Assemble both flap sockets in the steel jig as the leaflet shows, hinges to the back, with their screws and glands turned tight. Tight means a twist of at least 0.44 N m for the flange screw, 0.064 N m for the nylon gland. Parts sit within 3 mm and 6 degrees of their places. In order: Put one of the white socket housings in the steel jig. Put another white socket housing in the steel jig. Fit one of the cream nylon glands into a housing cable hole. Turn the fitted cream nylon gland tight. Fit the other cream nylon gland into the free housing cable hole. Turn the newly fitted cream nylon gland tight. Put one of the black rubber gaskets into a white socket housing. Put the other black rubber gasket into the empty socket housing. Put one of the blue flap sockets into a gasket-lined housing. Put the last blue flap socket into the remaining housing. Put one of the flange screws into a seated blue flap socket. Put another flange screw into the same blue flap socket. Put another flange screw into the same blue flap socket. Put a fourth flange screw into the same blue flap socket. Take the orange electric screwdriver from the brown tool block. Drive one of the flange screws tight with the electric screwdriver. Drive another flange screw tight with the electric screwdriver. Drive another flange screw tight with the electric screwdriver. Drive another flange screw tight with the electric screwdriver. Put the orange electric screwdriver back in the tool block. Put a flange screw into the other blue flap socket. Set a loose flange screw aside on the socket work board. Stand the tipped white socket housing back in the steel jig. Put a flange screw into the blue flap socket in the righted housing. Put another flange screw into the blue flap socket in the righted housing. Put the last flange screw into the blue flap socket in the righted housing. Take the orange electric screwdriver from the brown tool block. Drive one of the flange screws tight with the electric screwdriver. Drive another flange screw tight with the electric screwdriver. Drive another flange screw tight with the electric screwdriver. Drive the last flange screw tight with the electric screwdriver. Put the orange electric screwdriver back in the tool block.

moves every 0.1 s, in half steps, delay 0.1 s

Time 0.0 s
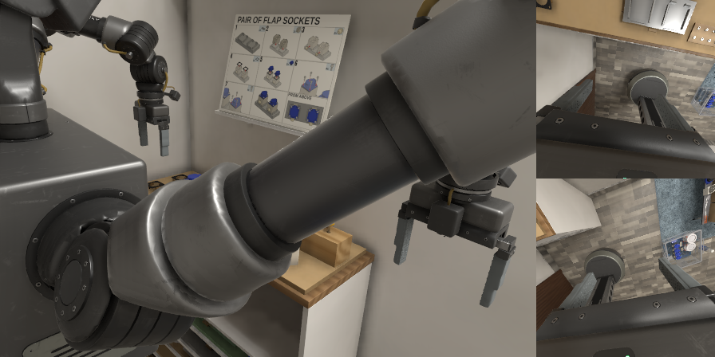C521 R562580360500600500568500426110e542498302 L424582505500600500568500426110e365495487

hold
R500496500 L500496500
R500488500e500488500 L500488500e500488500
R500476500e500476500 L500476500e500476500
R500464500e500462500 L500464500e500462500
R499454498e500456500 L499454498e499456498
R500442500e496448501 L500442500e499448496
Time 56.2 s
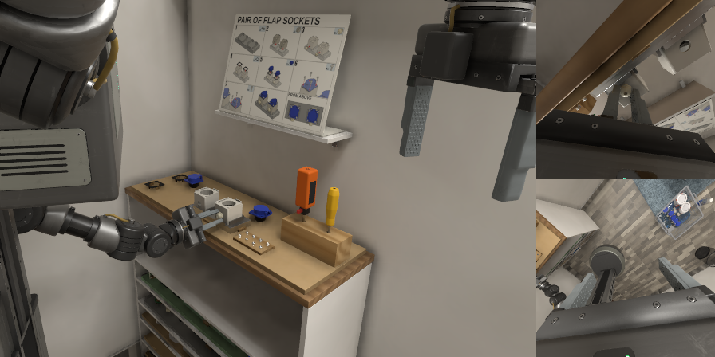C521 R544532335500600500532500405110e501450290 L469631506570500571453425547017e370595436

hold
L500500500
hold
hold
L500500500533500536500
L500500500567500570500
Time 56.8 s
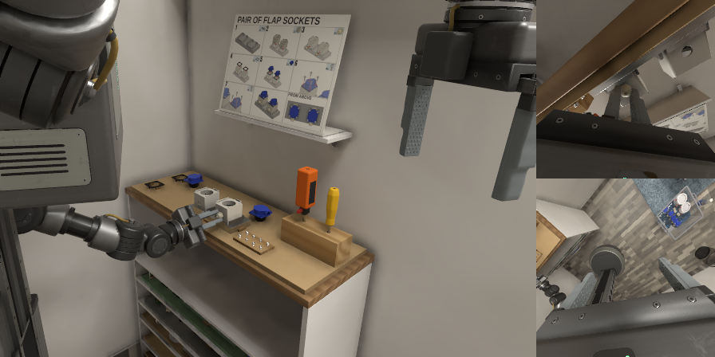C521 R544532335500600500532500405110e501450290 L469631506570500571452426547017e370595436

L500500500588500592500
L501500502589500594500
L501500502590502596500
L500500500593502596500
L500500500593500596500e492504545
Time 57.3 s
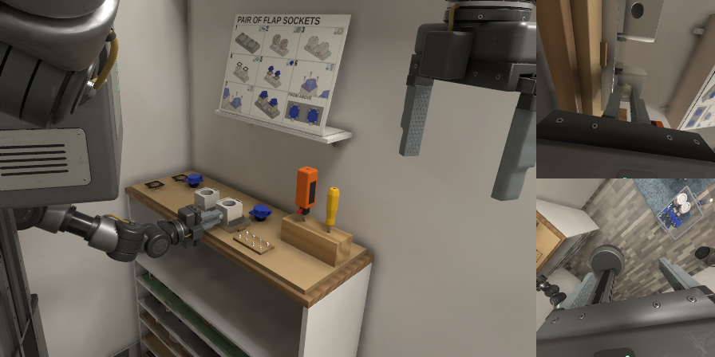C521 R544532335500600500532500405110e501450290 L469631506570500571515402486017e368596443

L500500500591500595500
L501500502591500595500
L500500500593500596500
L500500500590500596500
L500500500591500597500
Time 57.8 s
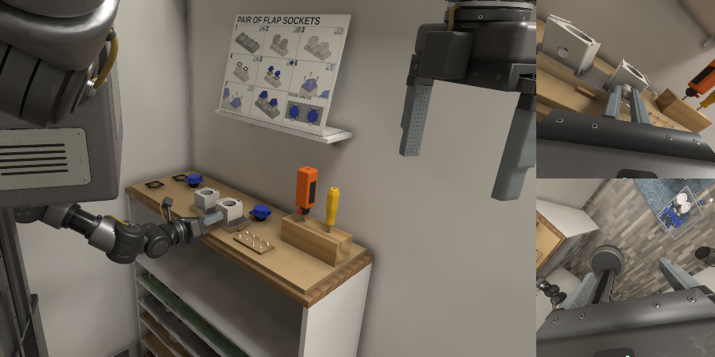C521 R544532335500600500532500405110e501450290 L469631506570500571569474432017e367597453

L501498502593500596500
L501500502591500595500
L500500500591500595500
L500500500591500595500
L500500500591500595500
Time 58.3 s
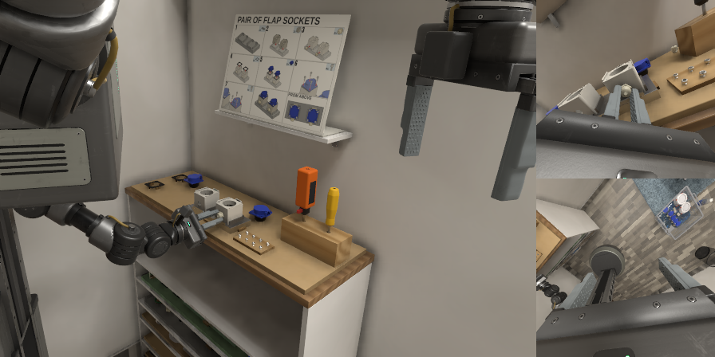C521 R544532335500600500532500405110e501450290 L469631506570500571547575453017e368598460

L500500500586500591500e508502539
L500500500569500574500
L501500502549502551500
L501498502535500536500
L500500500530500532500
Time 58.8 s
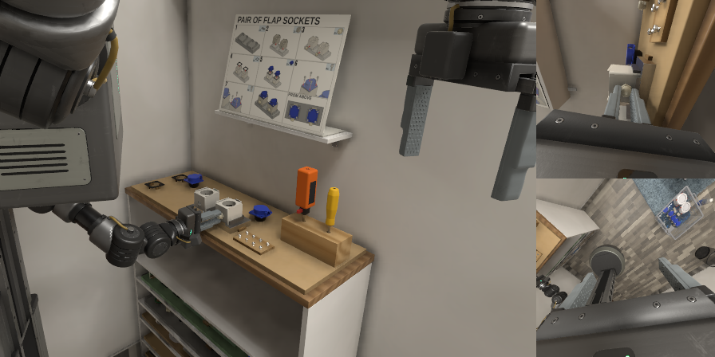C521 R544532335500600500532500405110e501450290 L469631506570500571484598515017e370598468

L502500499529500531500
L500500500530500532500
L500500500532500531500
L500500500529502531500
L500500500523502525500
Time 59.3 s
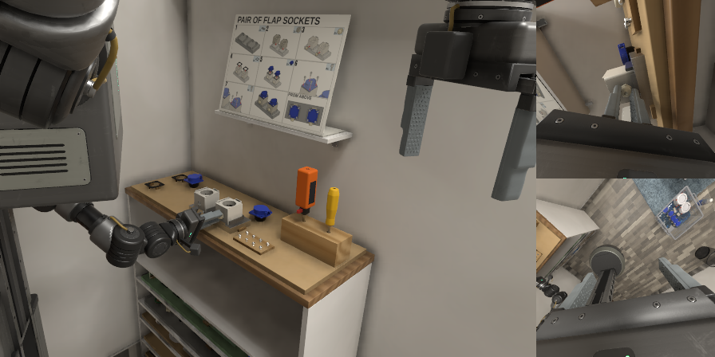C521 R544532335500600500532500405110e501450290 L469631506570500571462585537017e370598470

L500500500516500518500
L500500500499500498500
hold
hold
hold
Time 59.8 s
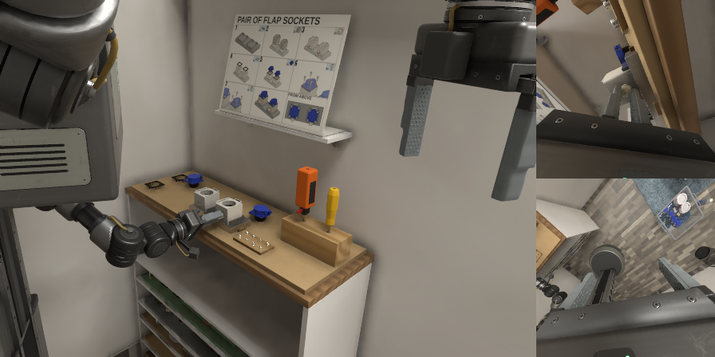C521 R544532335500600500532500405110e501450290 L469631506571501571455578544017e370598471

hold
L500498500507500507500
L500498500515500514500
L500500500518500519500
L500502500518500519500
L498502501514500517500
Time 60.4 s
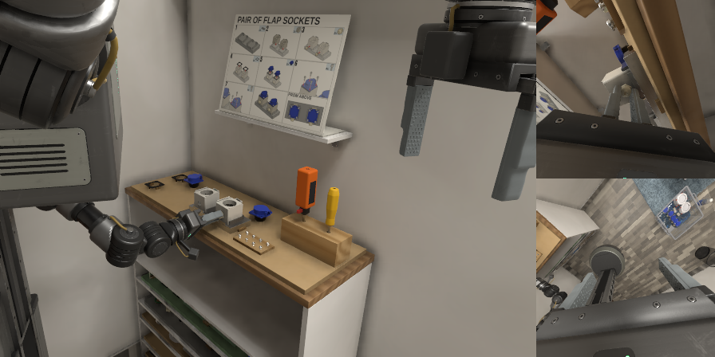C521 R544532335500600500532500405110e501450290 L469631506570500571449570550017e371598471

L498502501511500512500
hold
L498502501502500503500
hold
hold
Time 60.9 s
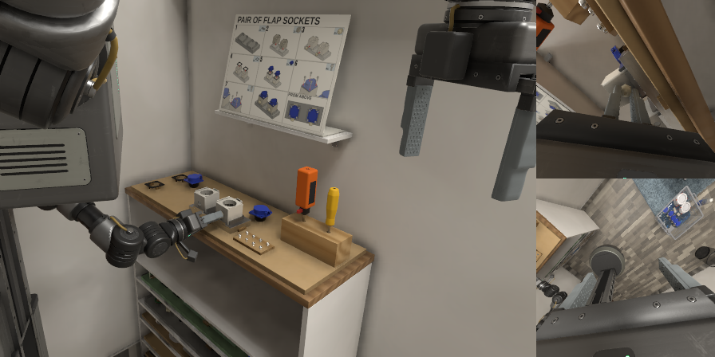C521 R544532335500600500532500405110e501450290 L469631506571500571445563555017e371598472

L498504501494500495500
L498504501487500489513
hold
L500500500495500496500
hold
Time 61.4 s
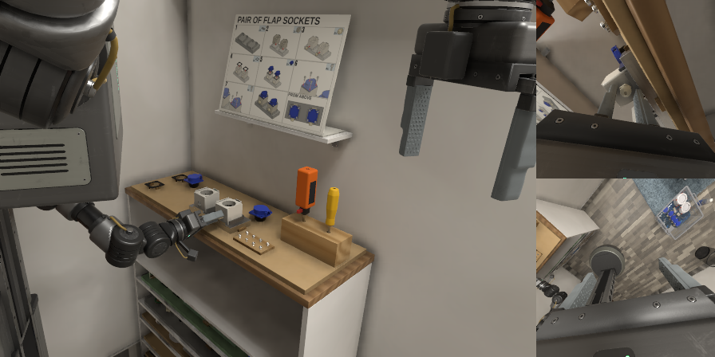C521 R544532335500600500532500405110e501450290 L469631506571500571448569551030e370598472

L499498498
L490500490
L477500475501502502500
L456498445508510511500
L446494423518520522500
L474486428530532535500
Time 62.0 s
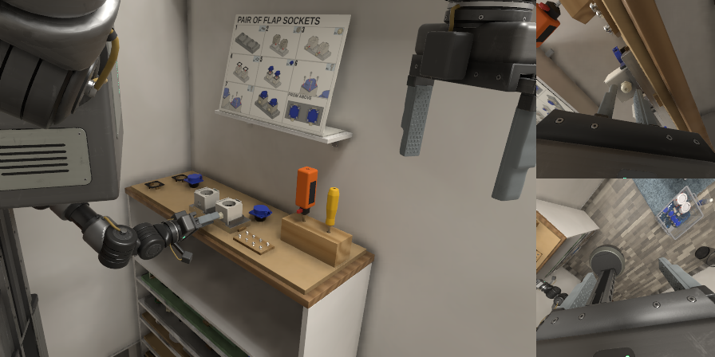C521 R544532335500600500532500405110e501450290 L465631501572501569448567553030e366597470

L519476450536540543500
L572470484535546553500
L606470508529548555500
L627472527520550557500
L630474535510550556500e588464666
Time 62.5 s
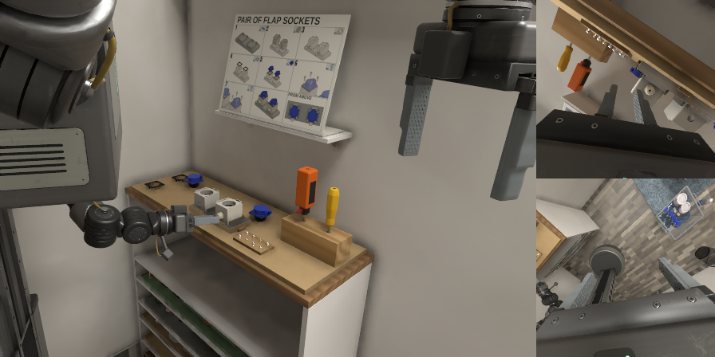C521 R544532335500600500532500405110e501450290 L475625492589519542454527585030e365590495

L628474539507550554500e608444676
L626474546505550548500e623416680
L619478553507548541500e626398663
L614482561508546536500e625394635
L612488568509548530500e624408596
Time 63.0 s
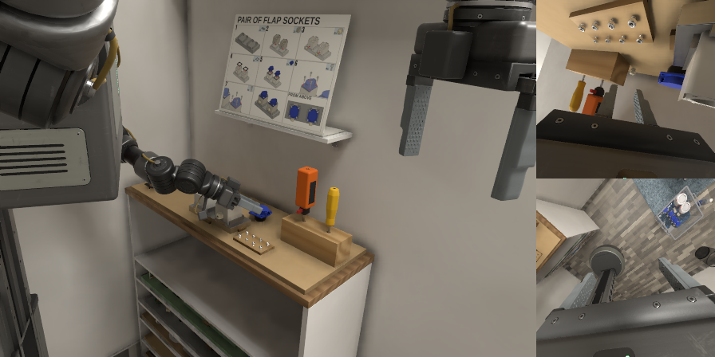C521 R544532335500600500532500405110e501450290 L505620501585552509486507599030e393572532

L610496572509550526500e623428563
L597528564509554523500
L579566549508556521500
L550582529504548517500
L524572513501532509500
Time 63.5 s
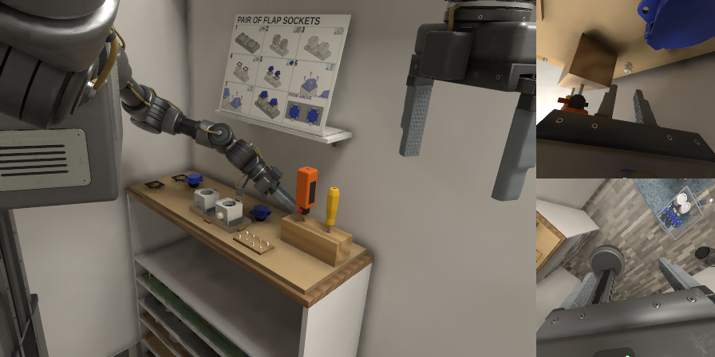C521 R544532335500600500532500405110e501450290 L526625514573566483524500597030e416564539

L505546504501516504500
L500518500
hold
hold
hold
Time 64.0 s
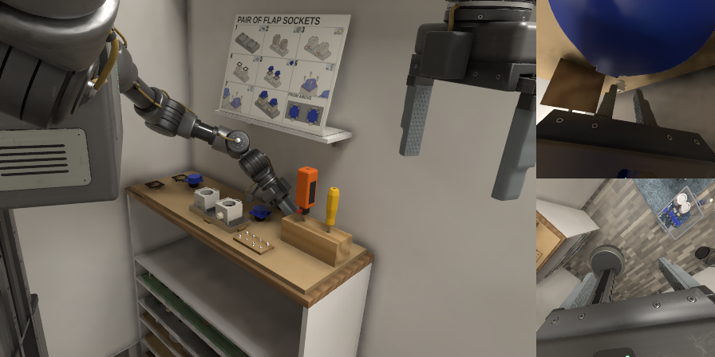C521 R544532335500600500532500405110e501450291 L529635515567569472538500592030e425565536

L513510491
L525518480
L527518476
L522512482
L513508491
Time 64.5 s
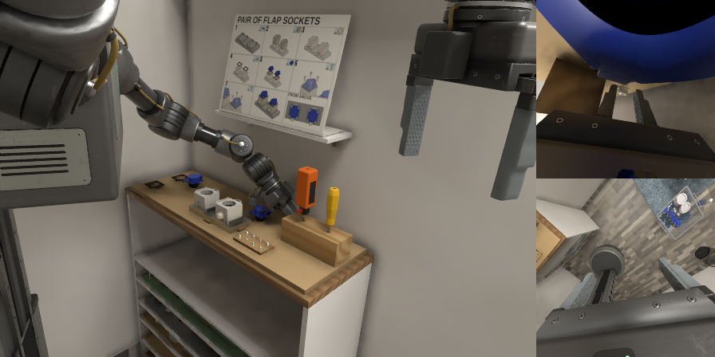C521 R544532335500600500532500405110e501450290 L533638512567569472538500593030e428567534

L510506493
hold
L502500499500500500470
hold
hold
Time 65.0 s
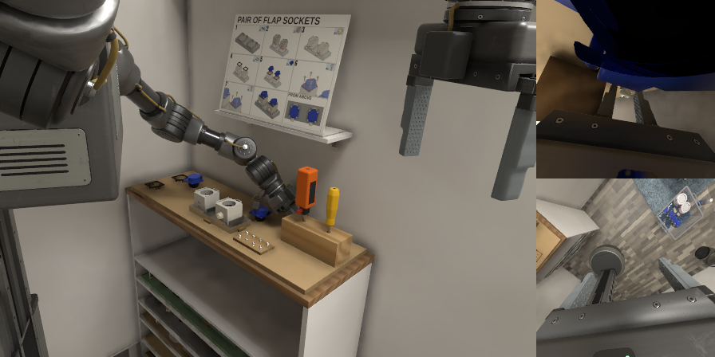C521 R544532335500600500532500405110e501450290 L535639511567569473538500593030e431568532

hold
hold
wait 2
L500494500
L498488501
L490486510
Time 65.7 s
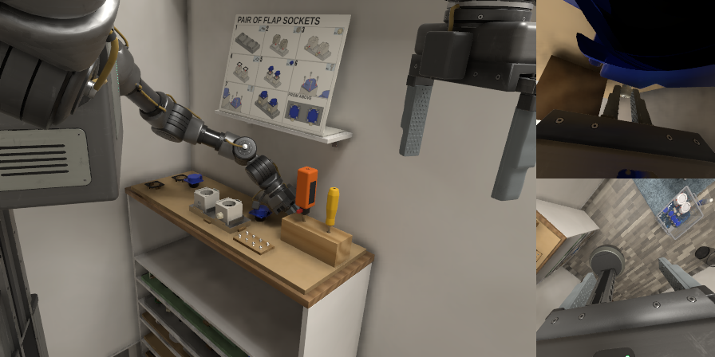C521 R544532335500600500532500405110e501450290 L535638511567569473538500593019e430568532

L479488519
L471492525
L471490525500496500500
L474484516501478504500
L480480502501454512500
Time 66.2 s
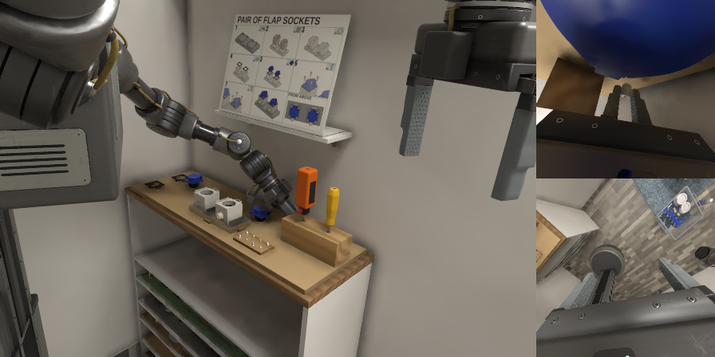C521 R544532335500600500532500405110e501450290 L529635516567570476533500594019e424565536

L474488484501436512500
L463498472501428509500
L450506464502426503500
L446508462503426500500
L449510465505428497500
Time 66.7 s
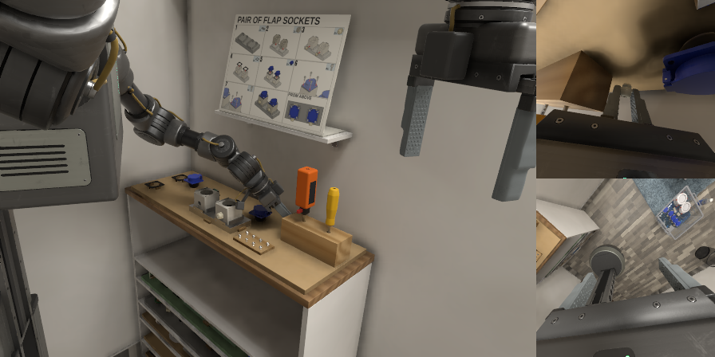C521 R544532335500600500532500405110e501450290 L522634511566574511483500599019e417571533

L458510471505434494500e515534462
L469516480504442492500e547510479
L480520492504452492500
L490520500504468495500
L497510502503484498500
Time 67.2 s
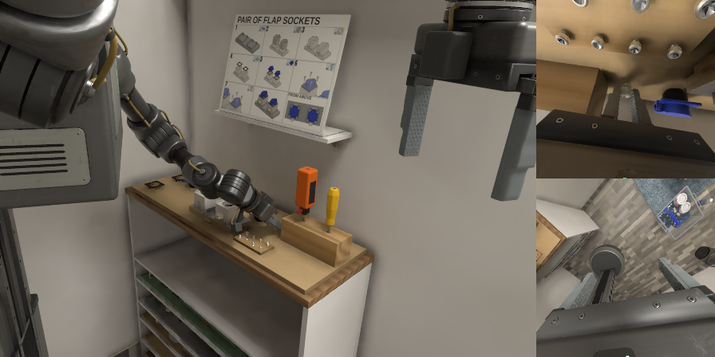C521 R544532335500600500532500405110e501450290 L513638506557570543439501580019e421578526

hold
hold
hold
hold
L501502502
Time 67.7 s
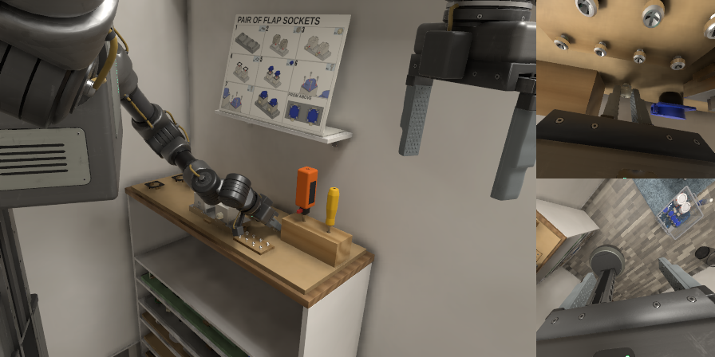C521 R544532335500600500532500405110e501450290 L513638506555570546436500577019e425577525

L500502503
L498504501
L498504501
hold
hold
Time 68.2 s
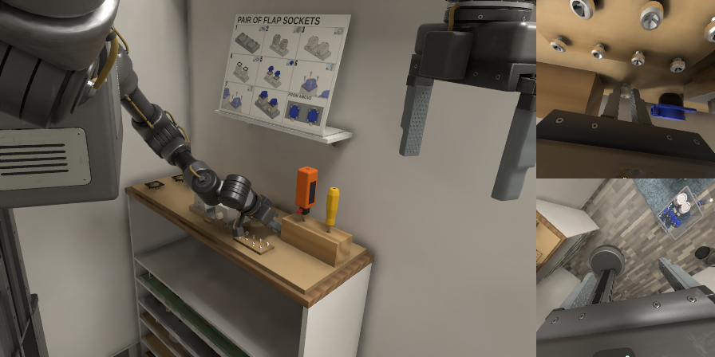C521 R544532335500600500532500405110e501450290 L513639506555570546436500577019e425578525

L500500500500500500513
hold
hold
hold
hold
L497494495
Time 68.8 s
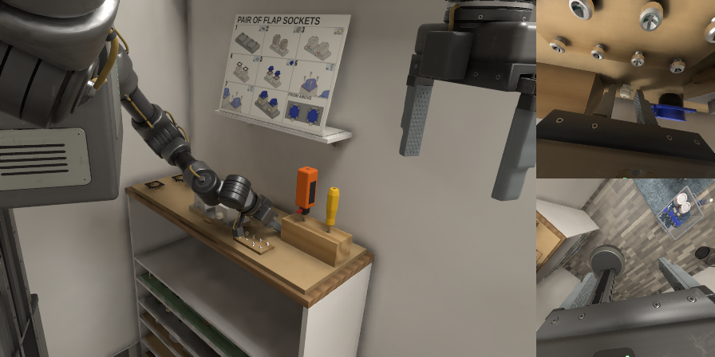C521 R544532335500600500532500405110e501450290 L513639506555570546436500577032e425578525

L490488490
L486484488489490498500
L486486488472474495500
L490490490458458493500
L494492495453452492500
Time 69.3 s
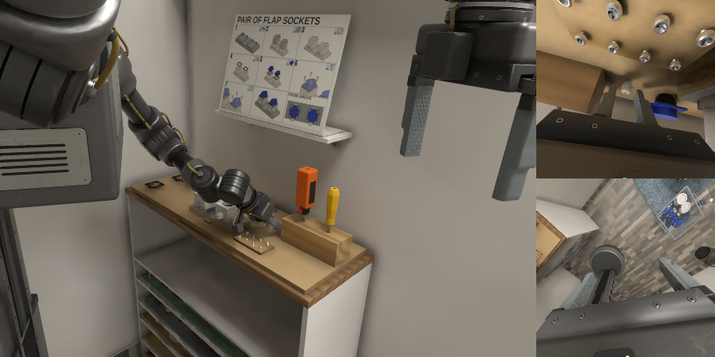C521 R544532335500600500532500405110e501450290 L511636504551575542426513566032e419583520

L498494501453448492500
L502494506454442494500
L506494508453438496503
L507494507454436498500
L509492509457434498500
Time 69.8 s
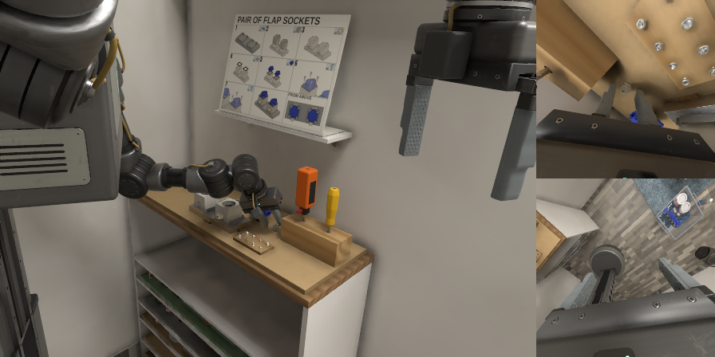C521 R544532335500600500532500405110e501450290 L510635504538587531408532522035e413598496

L509490509460432502500
L509488509462432502500
L507490507465432505500
L508490504467430509500
L507492503469430512500
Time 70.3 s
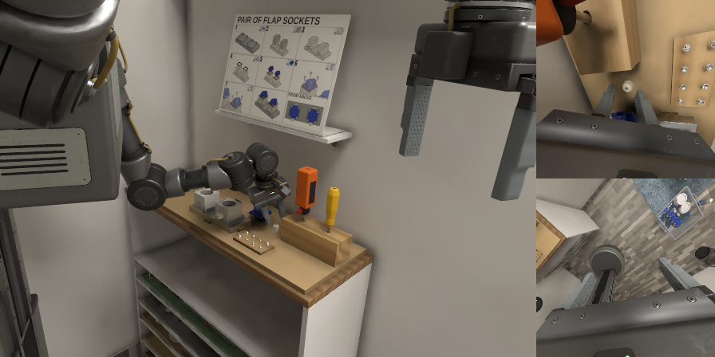C521 R544532335500600500532500405110e501450290 L512634506521596517413527459035e426600482

L504494502472428512500
L501500502474428516500
L499504498477434516500
L497508500483448514500
L496508498490464510500
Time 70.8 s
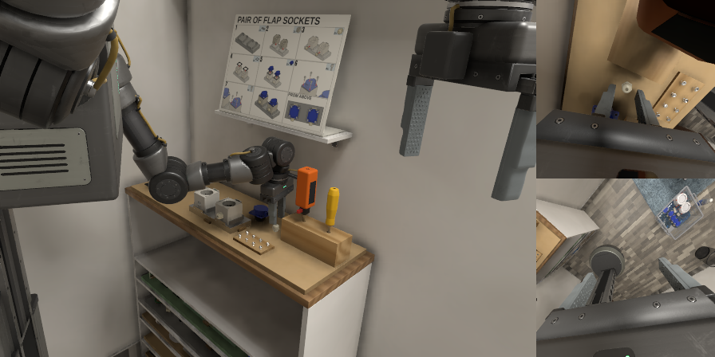C521 R544532335500600500532500405110e501450290 L512633506503600503449504414035e439595484

hold
L499500498498494501500
hold
hold
L500510500
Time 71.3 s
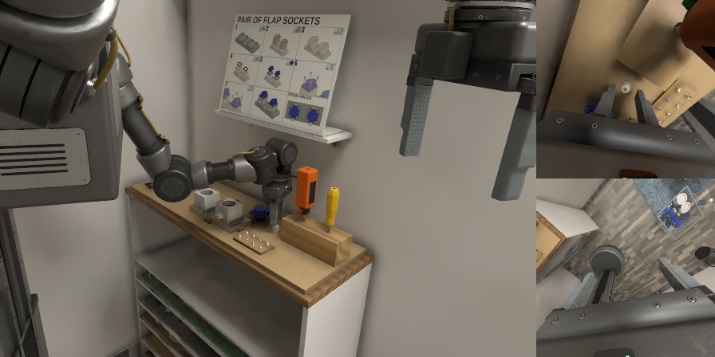C521 R544532335500600500532500405110e501450290 L512634506500600500459500409035e441594484

L498518501
L498520501
L498514501
L500510500
L500506500
